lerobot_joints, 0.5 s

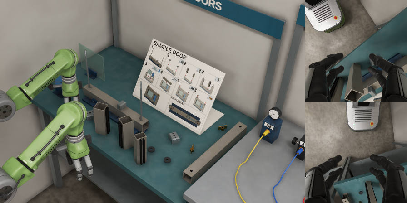R joints -17 -43 82 74 118 150 45, 382 -105 964, 0 0 -100, 0 100 0, 68, tips 18 -42 147, 18 42 147, -18 42 147, -18 -42 147. L joints 10 -1 40 73 58 -145 -66, 503 272 909, 0 0 -100, 40 92 0, 62, tips 18 39 147, 18 -39 146, -18 -39 146, -18 39 146. Torso joints 771. Base. Camera 92 -1109 2121, 39 66 -64, 87 -50 1
{"right_j1.pos": -17.0, "right_j2.pos": -42.9, "right_j3.pos": 82.3, "right_j4.pos": 74.1, "right_j5.pos": 118.0, "right_j6.pos": 150.2, "right_j7.pos": 45.1, "right_grip.pos": 54, "right_thumb_x.pos": 18.4, "right_thumb_y.pos": -42.3, "right_thumb_z.pos": 146.8, "right_index_x.pos": 18.4, "right_index_y.pos": 42.2, "right_index_z.pos": 146.6, "right_middle_x.pos": -18.4, "right_middle_y.pos": 42.2, "right_middle_z.pos": 146.6, "right_ring_x.pos": -18.4, "right_ring_y.pos": -42.2, "right_ring_z.pos": 146.6, "left_j1.pos": 10.1, "left_j2.pos": -1.3, "left_j3.pos": 40.4, "left_j4.pos": 72.7, "left_j5.pos": 58.3, "left_j6.pos": -145.4, "left_j7.pos": -65.6, "left_grip.pos": 49, "left_thumb_x.pos": 18.4, "left_thumb_y.pos": 39.1, "left_thumb_z.pos": 146.8, "left_index_x.pos": 18.4, "left_index_y.pos": -39.2, "left_index_z.pos": 146.4, "left_middle_x.pos": -18.4, "left_middle_y.pos": -39.2, "left_middle_z.pos": 146.4, "left_ring_x.pos": -18.4, "left_ring_y.pos": 39.4, "left_ring_z.pos": 146.4, "t1.pos": 771.5, "forward.pos": 0.0, "left.pos": 0.0, "turn_left.pos": 0.0}

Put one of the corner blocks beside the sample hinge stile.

{"right_j1.pos": -16.5, "right_j2.pos": -42.0, "right_j3.pos": 82.1, "right_j4.pos": 73.3, "right_j5.pos": 118.3, "right_j6.pos": 150.0, "right_j7.pos": 44.7, "right_grip.pos": 54, "right_thumb_x.pos": 18.4, "right_thumb_y.pos": -42.1, "right_thumb_z.pos": 146.8, "right_index_x.pos": 18.4, "right_index_y.pos": 42.3, "right_index_z.pos": 147.0, "right_middle_x.pos": -18.4, "right_middle_y.pos": 42.3, "right_middle_z.pos": 147.0, "right_ring_x.pos": -18.4, "right_ring_y.pos": -42.3, "right_ring_z.pos": 147.0, "left_j1.pos": 9.9, "left_j2.pos": -0.4, "left_j3.pos": 39.9, "left_j4.pos": 72.0, "left_j5.pos": 57.9, "left_j6.pos": -145.0, "left_j7.pos": -65.6, "left_grip.pos": 50, "left_thumb_x.pos": 18.4, "left_thumb_y.pos": 39.0, "left_thumb_z.pos": 146.0, "left_index_x.pos": 18.4, "left_index_y.pos": -39.8, "left_index_z.pos": 146.1, "left_middle_x.pos": -18.4, "left_middle_y.pos": -39.8, "left_middle_z.pos": 146.1, "left_ring_x.pos": -18.4, "left_ring_y.pos": 40.0, "left_ring_z.pos": 146.2, "t1.pos": 771.3, "forward.pos": 18.0, "left.pos": -9.2, "turn_left.pos": 2.1}
